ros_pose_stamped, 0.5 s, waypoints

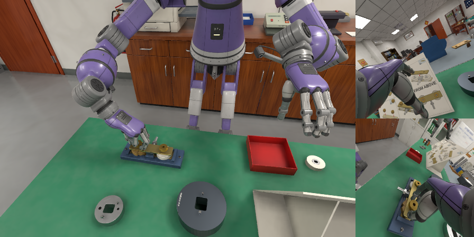R 523 -214 61, 0 -2 -100, 11 99 -2, 28, tips 16 25 124, 24 69 126, 6 67 126, -10 43 56. L 530 217 227, 42 2 -91, -88 -22 -42, 96, tips 15 12 123, 21 -106 124, 4 -106 125, -13 -107 122. Base. Camera 912 40 534, -74 -20 -65, -22 97 -5
right_pose: {position: {x: 0.5228, y: -0.2137, z: 0.0608}, orientation: {x: -0.055, y: -0.998, z: 0.009, w: 0.002}}
right_gripper: {position: 0.0284}
right_thumb: {thumb_x: 0.0158, thumb_y: 0.0246, thumb_z: 0.1244}
right_index: {index_x: 0.0241, index_y: 0.0685, index_z: 0.1256}
right_middle: {middle_x: 0.0060, middle_y: 0.0675, middle_z: 0.1259}
right_ring: {ring_x: -0.0101, ring_y: 0.0426, ring_z: 0.0561}
left_pose: {position: {x: 0.5305, y: 0.2171, z: 0.2271}, orientation: {x: -0.763, y: 0.608, z: -0.165, w: 0.142}}
left_gripper: {position: 0.0960}
left_thumb: {thumb_x: 0.0151, thumb_y: 0.0120, thumb_z: 0.1231}
left_index: {index_x: 0.0211, index_y: -0.1057, index_z: 0.1242}
left_middle: {middle_x: 0.0040, middle_y: -0.1062, middle_z: 0.1253}
left_ring: {ring_x: -0.0125, ring_y: -0.1069, ring_z: 0.1215}
base: {forward: 0.0000, left: 0.0000, turn_left: 0.000}

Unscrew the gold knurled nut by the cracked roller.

right_pose: {position: {x: 0.5220, y: -0.2120, z: 0.0618}, orientation: {x: -0.532, y: -0.847, z: 0.002, w: 0.000}}
right_gripper: {position: 0.0343}
right_thumb: {thumb_x: 0.0148, thumb_y: 0.0223, thumb_z: 0.1244}
right_index: {index_x: 0.0247, index_y: 0.0721, index_z: 0.1256}
right_middle: {middle_x: 0.0060, middle_y: 0.0716, middle_z: 0.1257}
right_ring: {ring_x: -0.0101, ring_y: 0.0406, ring_z: 0.0653}
left_pose: {position: {x: 0.5306, y: 0.2175, z: 0.2275}, orientation: {x: -0.764, y: 0.608, z: -0.165, w: 0.143}}
left_thumb: {thumb_x: 0.0150, thumb_y: 0.0120, thumb_z: 0.1231}
left_ring: {ring_x: -0.0126, ring_y: -0.1069, ring_z: 0.1215}
base: {forward: -0.0001, left: 0.0000, turn_left: 0.000}
